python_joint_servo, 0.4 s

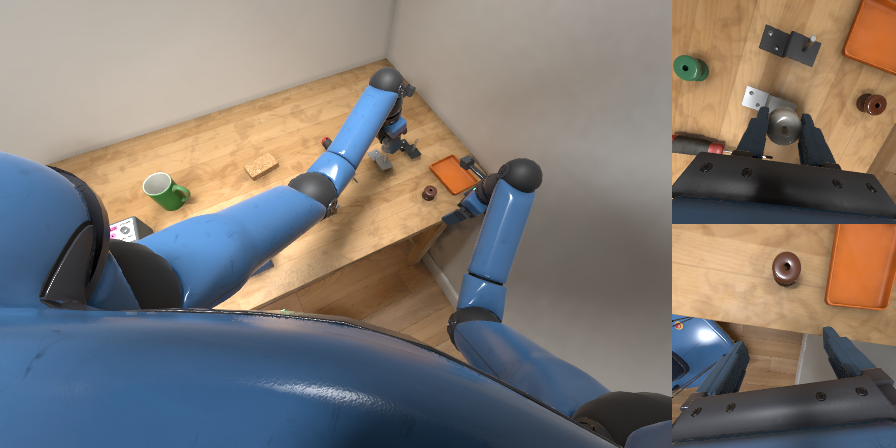R joints 4 17 101 12 -106 120, 563 -205 77, 20 18 -96, 87 -49 8, 94. L joints -15 46 57 6 -91 157, 706 26 111, 18 -16 -97, -62 -79 1, 39. Torso joints 651. Camera 91 17 757, 43 12 -89, 27 -96 0
right.servo_j([0.067, 0.294, 1.756, 0.204, -1.855, 2.086])
right.gripper.move(0.094)
left.servo_j([-0.257, 0.809, 0.994, 0.107, -1.585, 2.746])
left.gripper.move(0.039)
torso.move(0.651)

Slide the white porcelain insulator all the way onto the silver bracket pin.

left.servo_j([-0.257, 0.806, 0.989, 0.106, -1.576, 2.744])
left.gripper.move(0.032)
